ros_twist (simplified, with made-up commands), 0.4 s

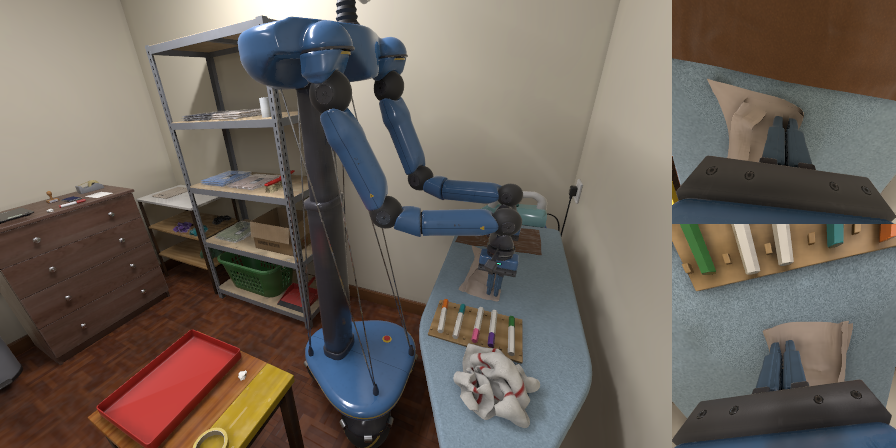R 526 -116 894, -2 0 -100, -100 0 2, 8. L 528 112 894, -1 0 -100, 100 0 -1, 7. Base. Camera 526 -964 1476, -48 78 -41, 86 50 -8

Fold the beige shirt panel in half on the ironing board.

right_twist: {linear: {x: 0.000, y: 0.000, z: -0.005}, angular: {x: 0.00, y: 0.00, z: 0.00}}
right_gripper: {position: 0.009}
left_twist: {linear: {x: 0.000, y: 0.000, z: -0.003}, angular: {x: 0.00, y: 0.00, z: 0.00}}
left_gripper: {position: 0.009}
cmd_vel: {linear: {x: 0.000, y: 0.000}, angular: {z: 0.000}}
